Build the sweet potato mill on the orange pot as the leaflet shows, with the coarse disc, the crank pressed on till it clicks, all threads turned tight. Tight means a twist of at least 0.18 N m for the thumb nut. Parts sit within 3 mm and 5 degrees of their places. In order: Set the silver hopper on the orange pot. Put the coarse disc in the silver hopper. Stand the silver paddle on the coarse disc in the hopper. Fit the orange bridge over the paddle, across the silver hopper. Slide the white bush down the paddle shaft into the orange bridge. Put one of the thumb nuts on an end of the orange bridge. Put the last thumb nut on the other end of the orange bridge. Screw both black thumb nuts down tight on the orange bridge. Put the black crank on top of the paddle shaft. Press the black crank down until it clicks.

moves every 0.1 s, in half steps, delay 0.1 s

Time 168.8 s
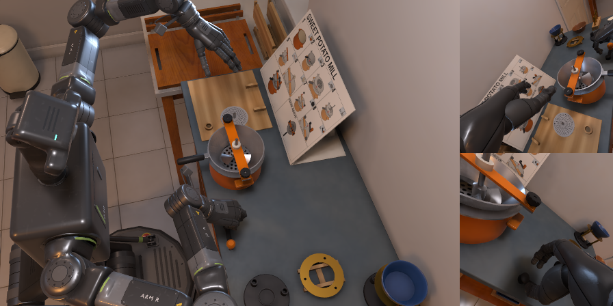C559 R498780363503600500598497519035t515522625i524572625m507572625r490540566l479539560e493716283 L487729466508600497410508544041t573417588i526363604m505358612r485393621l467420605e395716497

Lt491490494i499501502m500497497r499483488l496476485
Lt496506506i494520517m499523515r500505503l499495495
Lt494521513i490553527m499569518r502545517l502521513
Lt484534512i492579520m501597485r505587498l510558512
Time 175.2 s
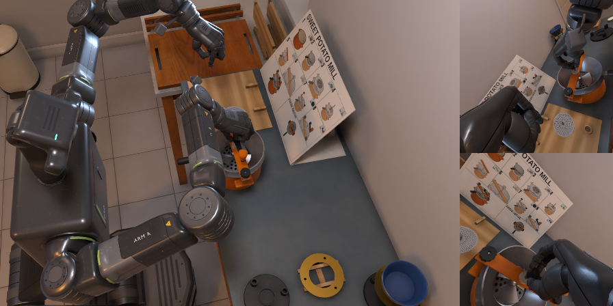C559 R506750413505600493598496521014t515531624i524561625m506561625r490543556l478542551e488699332 L487729466508600497410508544000t521456581i518453624m506456574r490460566l478461560e395715497

Ri500502500m500501500
R497496497t501499500i500502500m500502500
R497486497t501499500i500502500m500502500
R499472496t500494499i500506500m500505499r500499501l500499501 L499498496
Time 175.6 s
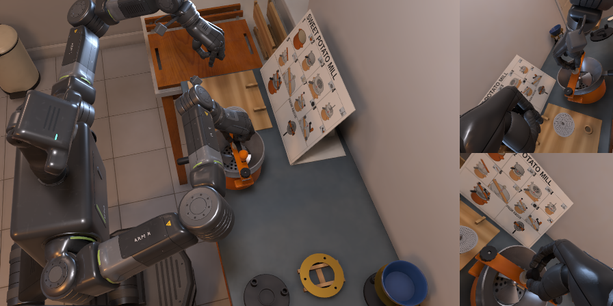C559 R506750413505600493598496521019t515529625i524563625m506563626r490543556l478542551e488699332 L487729466508600497410508544000t521456581i518453624m506456574r490460566l478461560e395715497

R500456494500498500500t500492499i500508500m500508499r500497503l500500503 L502498487499498498500
R500446487500496500500t500498500i500502500m501502500r500498506l501498505e492472488 L506500475499496496500
R502446470502490499500t500496500i500504500m501505500r500500505l500499503e499472465 L513502451496494495500
R505456452504482499500t500492500i500509500m500509500r500500503l501498503e509480438 L521506432494492494500
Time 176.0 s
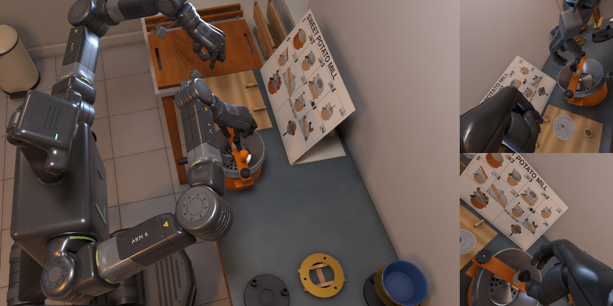C559 R506742412505600493597496523030t515524624i524569625m506569625r490540561l478540555e487696330 L488730463509599496410510542000t521456581i518453624m506456574r490460566l478461560e395715497

R508472436504476501500t500487500i500514500m500513500r500500502l501499503 L528508408492488490500
R509486427503472501500r500500502l501499503 L535510396492486488500
R509494425503472501500m500505500r500500502 L535512391490486489500
R509494425504472501500r500500502l500500502 L534512394489486487500
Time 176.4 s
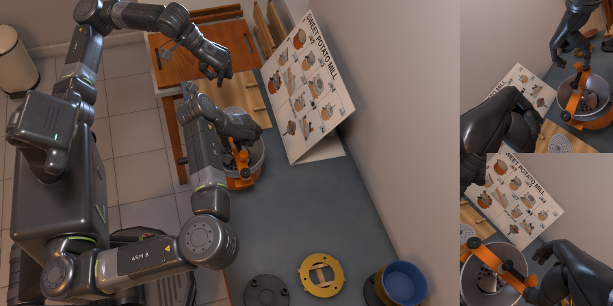C559 R508737400506600496592496539055t515512624i524582625m506582625r490541564l479539558e490694315 L495732445516598492408518534000t521456581i518453624m506456574r490460566l478461560e400713496

R509496427504470501500r500500502 L534512394489484487500e554472486
R507496428504470501500e499522401 L532512394489484487500e563470481
R507496426504470499500e492522401 L530512399490486489500e570470475
R509494425504472499500 L525518411490488491500e568482475
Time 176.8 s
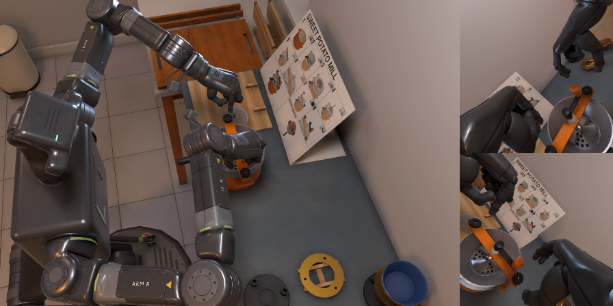C559 R510737386507600501582494556057t515511624i524583625m506583625r490540566l479539560e491698295 L502735425525596487407528523000t521456581i518453624m506456574r490460566l478461560e412708494

R509496425503472501500 L518530439494492494500e551494481
R509494427503472501500 L511540465496496495500e531508492
R509494427504470501500 L504538486e514510497
R507494432504472501500 L499530496
